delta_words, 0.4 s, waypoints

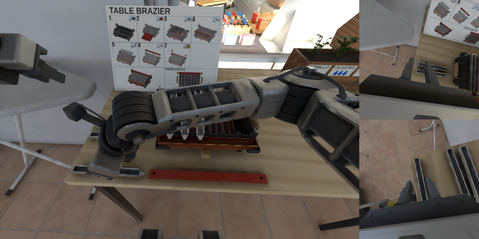R -187 341 162, -58 82 3, 6 0 100, 36. L -292 199 302, 2 82 57, 100 0 -5, 28. Base. Head 1 49. Camera 409, 0 75 66, 100 0 0

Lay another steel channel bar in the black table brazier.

R right 1 down 50 away 1 tipaway 0 B500500500 E500500
